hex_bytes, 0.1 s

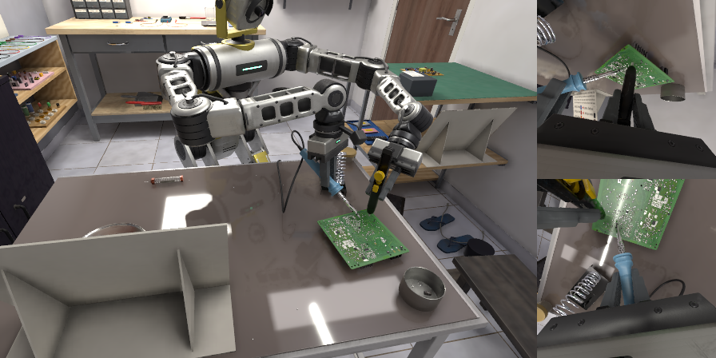R 162 423 619, 12 99 -10, -64 0 -77, 19. L 267 422 568, -47 67 -57, 77 0 -63, 21. Base. Camera 1242, 2 57 82, 100 -3 0

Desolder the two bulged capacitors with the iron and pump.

7FC80081B800800800FFF80A800809800800800FFF800800800
